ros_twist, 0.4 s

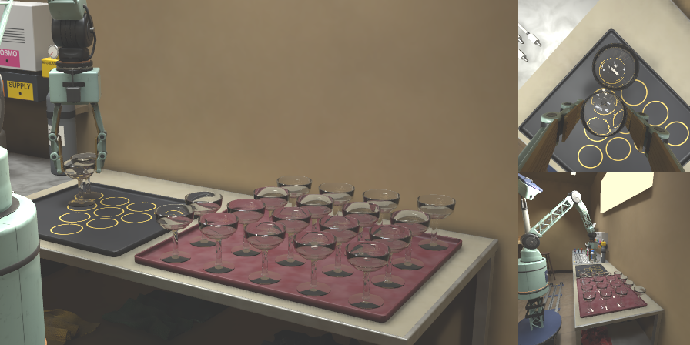R 697 247 899, -1 0 -100, 50 -86 0, 83. Base. Camera -1003 -1030 1459, 88 40 -27, 42 -91 1

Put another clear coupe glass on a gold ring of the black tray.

twist: {linear: {x: 0.000, y: 0.000, z: -0.018}, angular: {x: -0.01, y: -0.01, z: 0.00}}
gripper: {position: 0.106}
cmd_vel: {linear: {x: 0.000, y: 0.000}, angular: {z: 0.000}}
